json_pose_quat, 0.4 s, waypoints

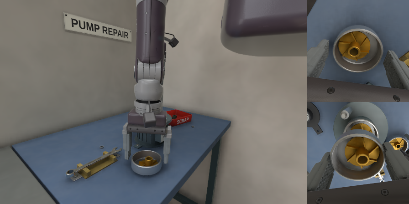R 392 10 226, 1 0 -100, -96 27 -1, 82. L 294 145 37, 0 1 -100, 87 50 0, 94. Base. Camera 56 447 276, 58 -79 -23, -80 -60 3
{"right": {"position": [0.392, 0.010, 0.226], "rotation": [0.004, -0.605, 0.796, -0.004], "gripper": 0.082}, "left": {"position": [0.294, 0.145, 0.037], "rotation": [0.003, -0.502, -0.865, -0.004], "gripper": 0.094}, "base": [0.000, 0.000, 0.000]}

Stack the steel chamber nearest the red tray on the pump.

{"right": {"position": [0.391, 0.010, 0.212], "gripper": 0.069}, "left": {"position": [0.294, 0.144, 0.021], "rotation": [0.002, -0.502, -0.865, -0.004]}}
